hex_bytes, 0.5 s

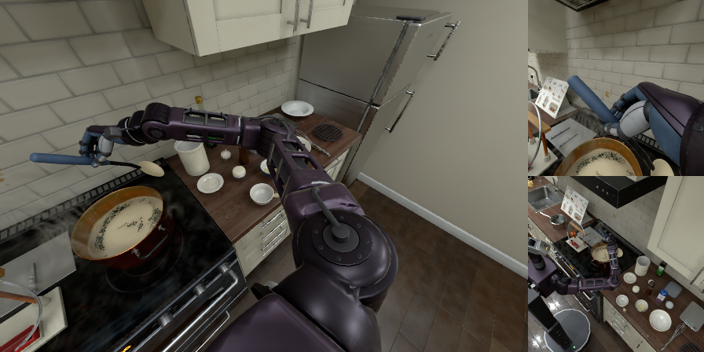R -412 284 310, -60 67 -44, -78 -35 52, 13, tips 12 25 105, 17 51 105, 3 49 105, -11 47 102, -23 47 91. Base. Camera 650, 0 74 67, 100 0 0

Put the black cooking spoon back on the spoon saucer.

61E5735AFA2068A443FFF800800800800800800800800800800800800800800800800800800
